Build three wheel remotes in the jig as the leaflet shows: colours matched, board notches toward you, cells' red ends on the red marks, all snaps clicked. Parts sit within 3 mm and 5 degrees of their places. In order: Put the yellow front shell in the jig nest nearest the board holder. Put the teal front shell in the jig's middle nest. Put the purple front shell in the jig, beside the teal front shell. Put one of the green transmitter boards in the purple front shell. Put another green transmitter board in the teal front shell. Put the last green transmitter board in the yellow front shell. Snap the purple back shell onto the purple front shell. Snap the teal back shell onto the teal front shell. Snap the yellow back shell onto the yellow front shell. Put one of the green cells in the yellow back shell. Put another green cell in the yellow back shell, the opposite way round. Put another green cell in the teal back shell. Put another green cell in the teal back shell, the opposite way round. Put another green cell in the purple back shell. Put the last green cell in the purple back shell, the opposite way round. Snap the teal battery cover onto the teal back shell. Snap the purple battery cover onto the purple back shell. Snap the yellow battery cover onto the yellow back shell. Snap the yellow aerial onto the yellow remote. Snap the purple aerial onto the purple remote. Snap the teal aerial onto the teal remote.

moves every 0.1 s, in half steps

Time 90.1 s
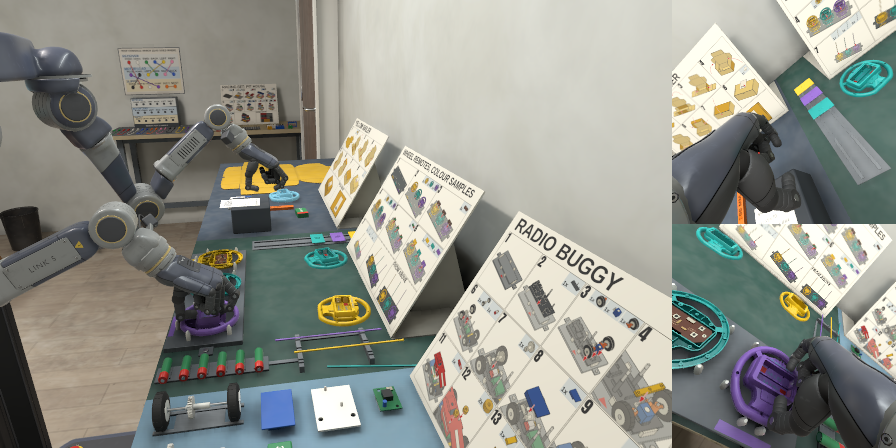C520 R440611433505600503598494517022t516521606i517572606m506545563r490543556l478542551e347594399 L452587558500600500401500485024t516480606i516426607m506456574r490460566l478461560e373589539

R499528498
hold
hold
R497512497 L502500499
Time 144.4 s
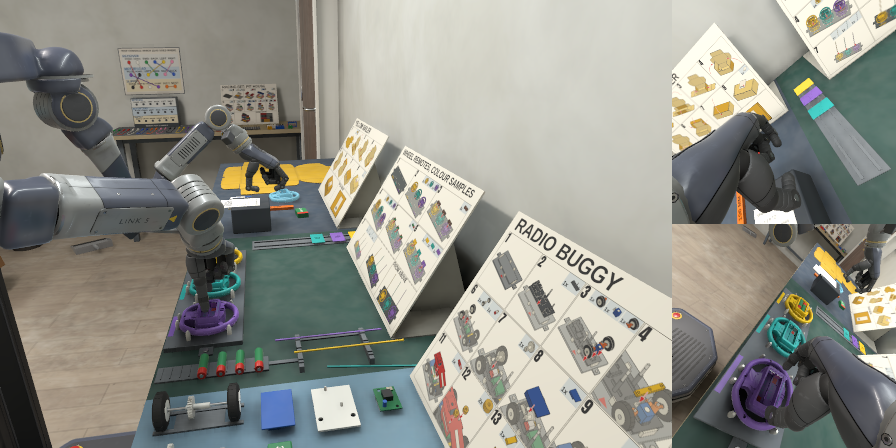C520 R440601434500600501485499599036t515511624i515582626m506543574r490540566l478539559e409531344 L452587558500600500401500485024t516480606i516426607m506456574r490460566l478461560e373589539

R511498402497502500500e435498464
R509500403e443498473
R511506409e452504481
R509514418e460512487
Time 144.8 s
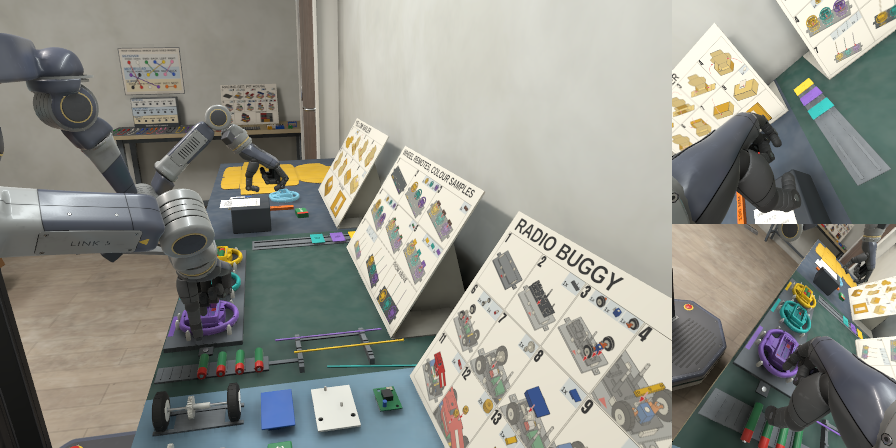C520 R443601413500600500486500599036t515511624i515582626m506543574r490540566l478539559e395532337 L452587558500600500401500485024t516480606i516426607m506456574r490460566l478461560e373589539

R506520439e475508492
R503518461
R500510482
hold
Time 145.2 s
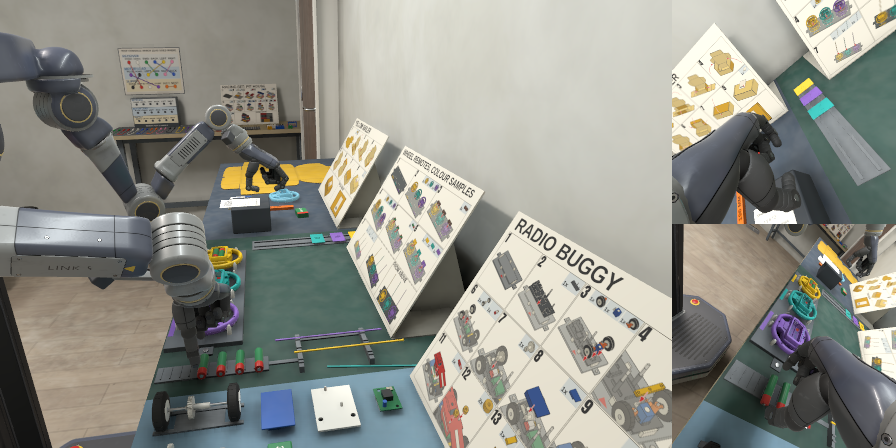C520 R444604403500600500486500599036t515511624i515582626m506543574r490540566l478539559e390533336 L452587558500600500401500485024t516480606i516426607m506456574r490460566l478461560e373589539

R498500501
hold
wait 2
R498498501
R500498503
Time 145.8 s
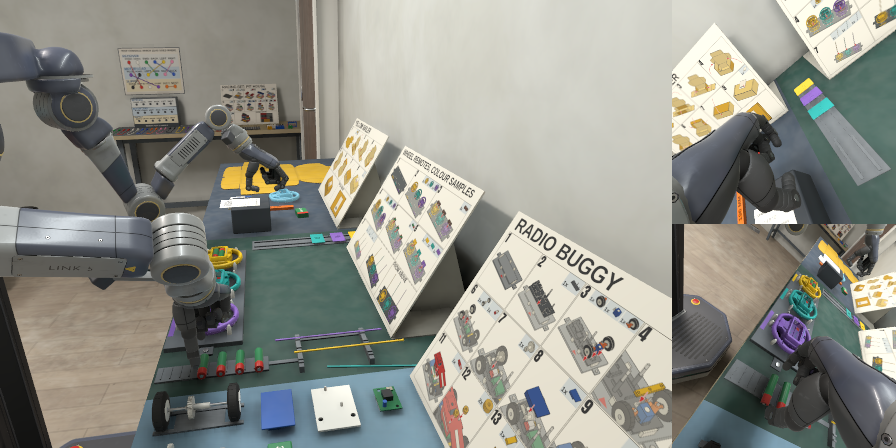C520 R444605403500600499486501599036t515511624i515582626m506543574r490540566l478539559e390533336 L452587558500600500401500485024t516480606i516426607m506456574r490460566l478461560e373589539

hold
hold
hold
R498514504
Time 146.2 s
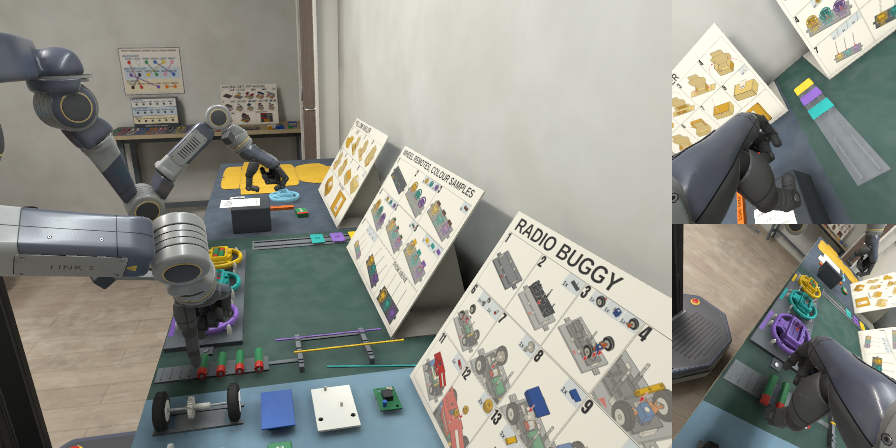C520 R444605404500600499486501599036t515511624i515582626m506543574r490540566l478539559e391533336 L452587558500600500401500485024t516480606i516426607m506456574r490460566l478461560e373589539

R500528506503502500500
R500530503
R500524500500502500500
R498520501
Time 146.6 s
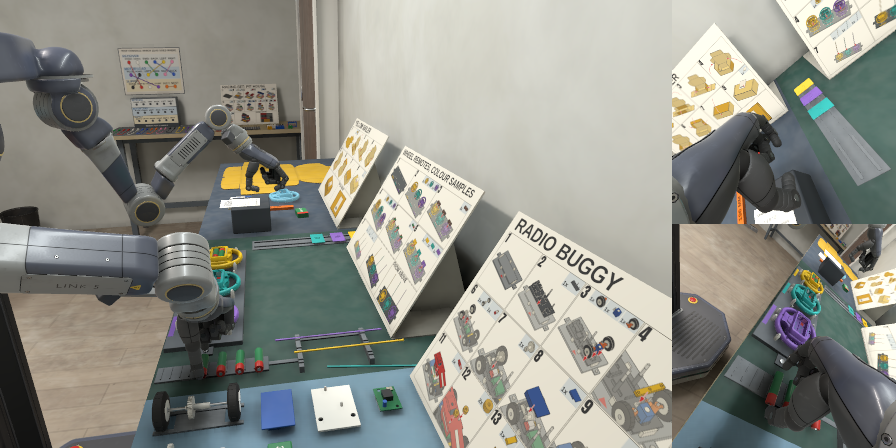C520 R444611404500600500487500599036t515511624i515582626m506543574r490540566l478539559e391538337 L452587558500600500401500485024t516480606i516426607m506456574r490460566l478461560e373589539

R498518501
R497510500
R497502500
hold
Rt500504500i500496500
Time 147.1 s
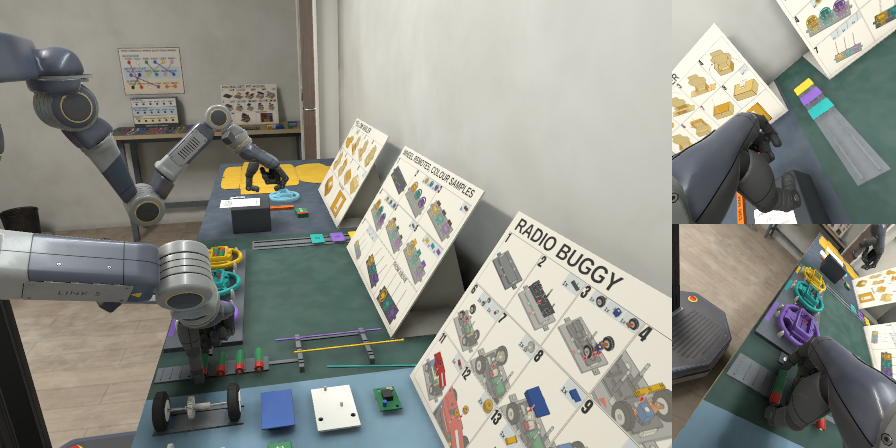C520 R444613404500600500487500599036t515511624i515582626m506543574r490540566l478539559e391539337 L452587558500600500401500485024t516480606i516426607m506456574r490460566l478461560e373589539

Rt500505500i500495500
Ri500495500
Rt500504500i500495500
Rt500503500
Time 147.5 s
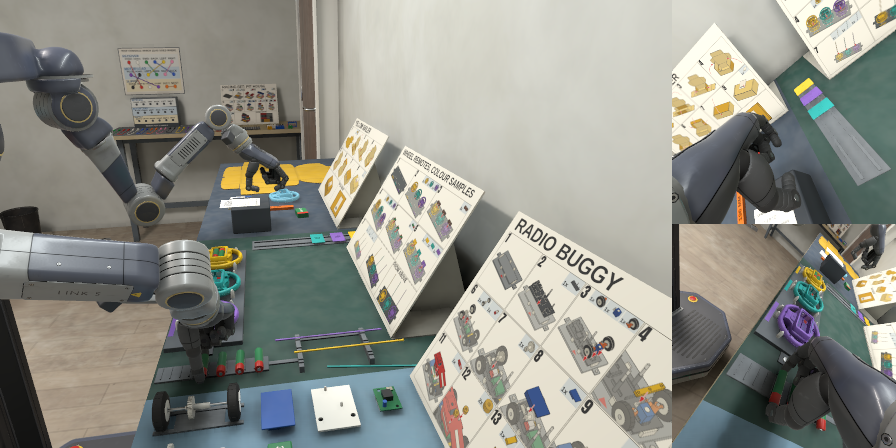C520 R444613404500600500487500599031t515515625i515577626m506543574r490540566l478539559e391539337 L452587558500600500401500485024t516480606i516426608m506456574r490460566l478461560e373589539

Rt501508499i501491499m500500498r500501498l500500499
Rt501514498i502486498m500500497r500500497l501500497
Rt501514498m500500497r500500497
Rt501516498i502484497m500500497r500500497l501501497
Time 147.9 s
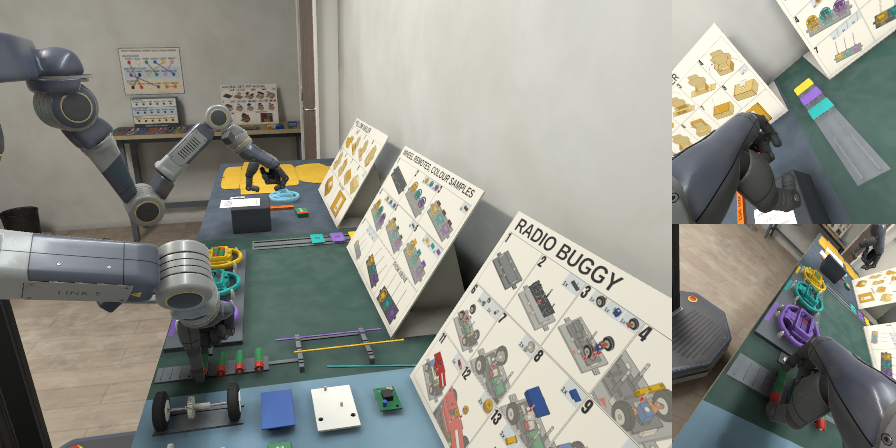C520 R444613404500600500487500599029t515516624i515576626m506543571r490540563l479539557e391539337 L452587558500600500401500485024t516480606i516426607m506456574r490460566l478461560e373589539

Rm500500497r500500497
Ri501484497m500500497r500500497l500500498
Rm500500497r500500497l500500498
hold
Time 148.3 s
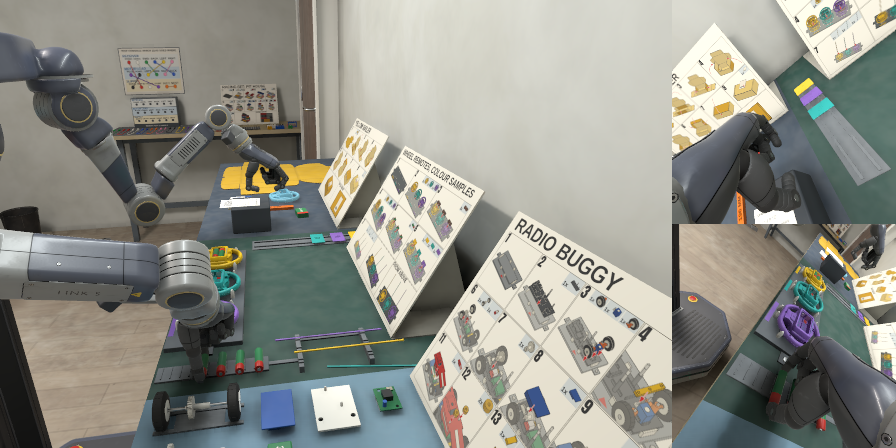C520 R444613404500600500487500599029t515516625i515576625m506543567r490540559l479540554e391539337 L452587558500600500401500485024t516480606i516426607m506456574r490460566l478461560e373589539

Rt501516497m500500497r500501497l500501498
R498490501e504490499
R498480501e503484497
R498470504m500501498r499501499l500501499e503482497
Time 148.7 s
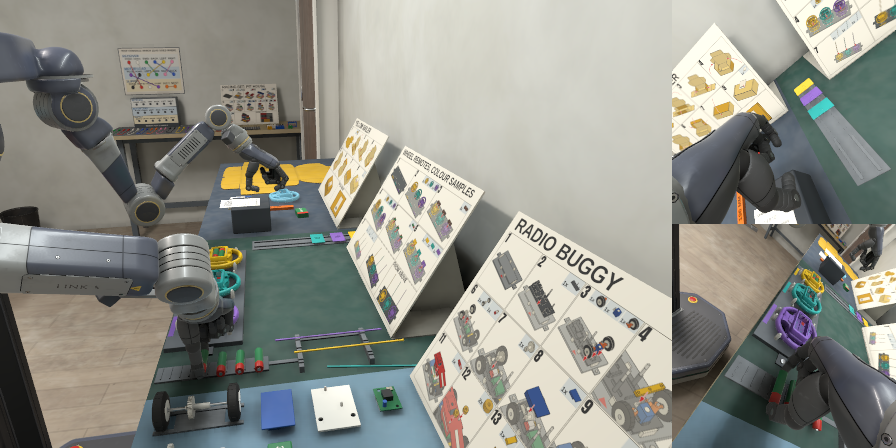C520 R444610405500600500487500599029t515516624i515576625m506543565r490541557l478541552e391537337 L452587558500600500401500485024t516480606i516426607m506456574r490460566l478461560e373589539

R495462510e503480497
R492456531e509476498
R489454554m500501499r500502499e521478503
R485470578e539484512
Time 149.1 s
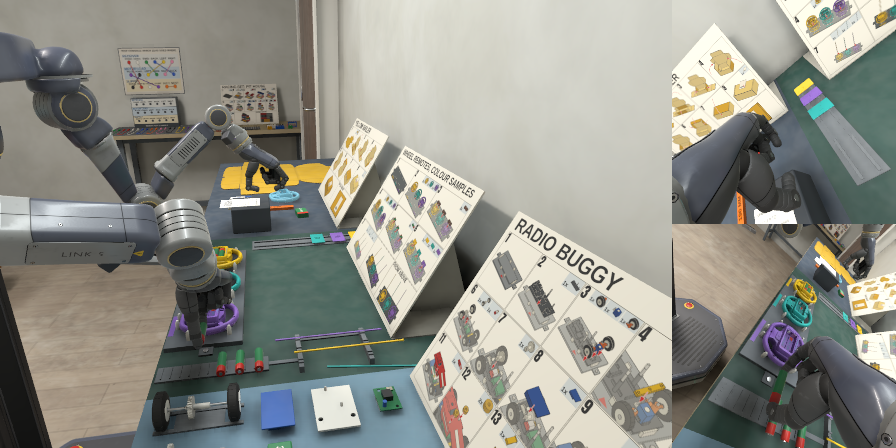C520 R443601413500600500487500599029t515516624i515576625m506545563r490543556l478542551e393533337 L452587558500600500401500485024t516480606i516426607m506456574r490460566l478461560e373589539

R480488593500498500500e555492521
R479498599e564496529
R478500600e567500535
R478498600e570496542
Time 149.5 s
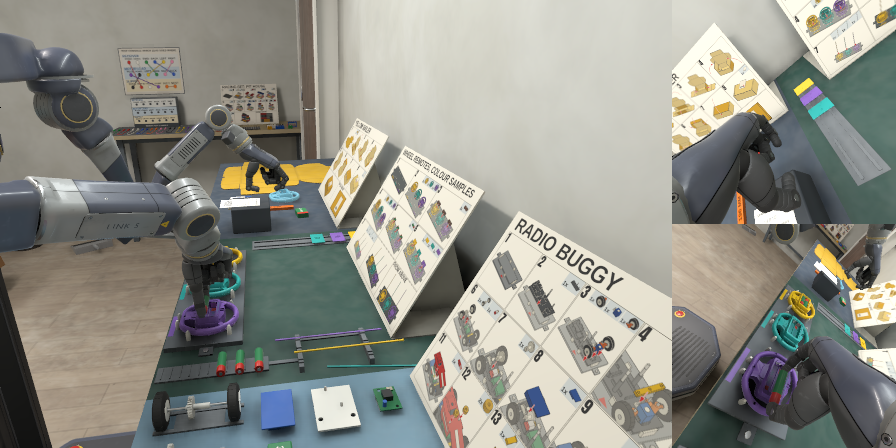C520 R438601435499600500486500599030t515516624i515576625m506545562r490543556l478542551e407531343 L452587558500600500401500485024t516480606i516426607m506456574r490460566l478461560e373589539

R478498600e574498553
R479500599e575496560
R479500599502498499500e573496567
R481498595e567498572
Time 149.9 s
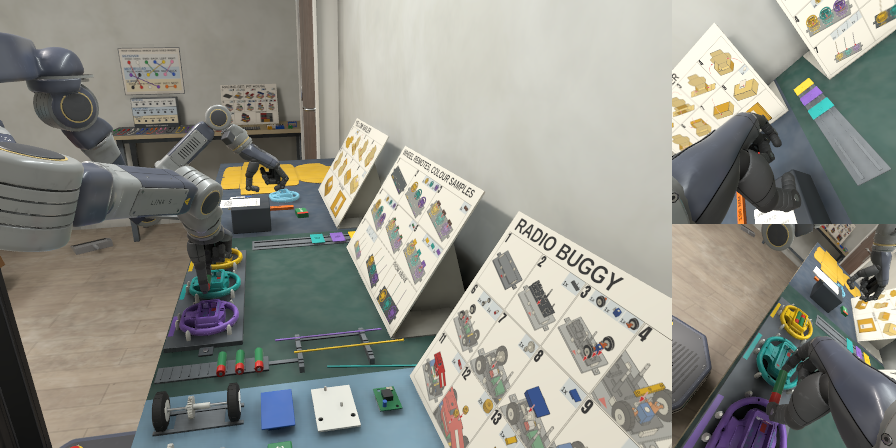C520 R434601456500600500485500599030t515516624i515576625m506545562r490543556l478542551e423530356 L452587558500600500401500485024t516480606i516426607m506456574r490460566l478461560e373589539

R483498585e556500568
R485498565e541498557
R489498546e528496542
R494500524
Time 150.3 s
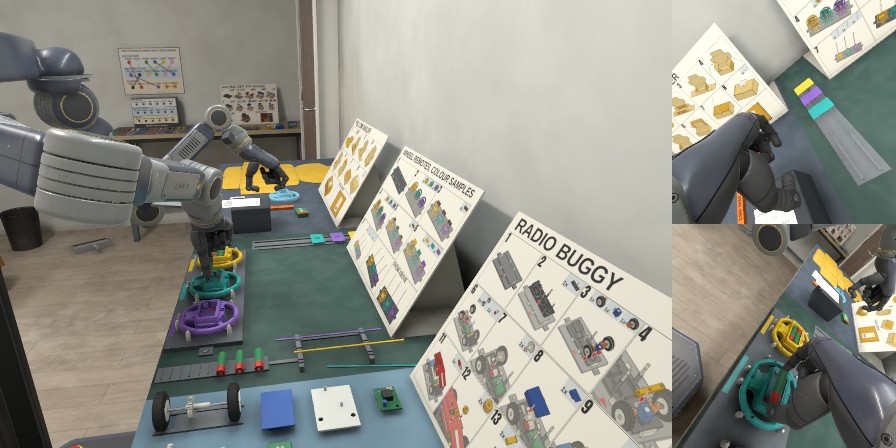C520 R432601470500600500485500599030t515516624i515576625m506545562r490543556l478542551e433529369 L452588558500600500401500485024t516480606i516426607m506456574r490460566l478461560e373589539

hold
hold
hold
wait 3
R497498497
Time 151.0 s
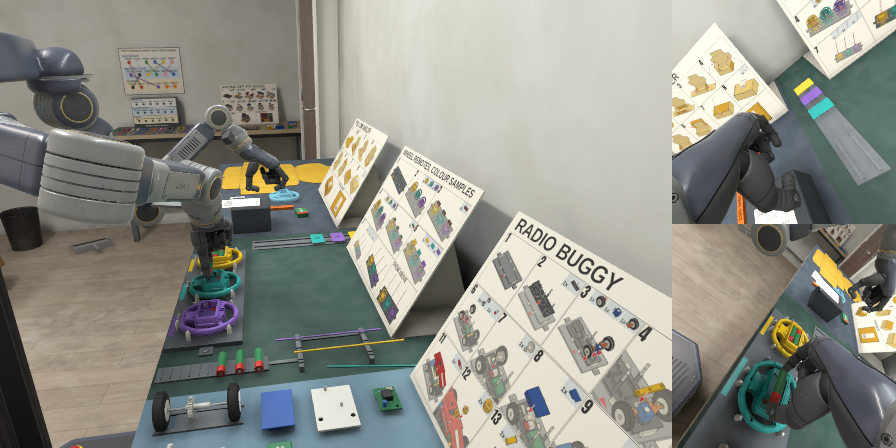C520 R432601470500600500485500599030t515516624i515576625m506545562r490543556l478542551e433529370 L452587558500600500401500485024t516480606i516426607m506456574r490460566l478461560e373589539

hold
hold
hold
R498508504
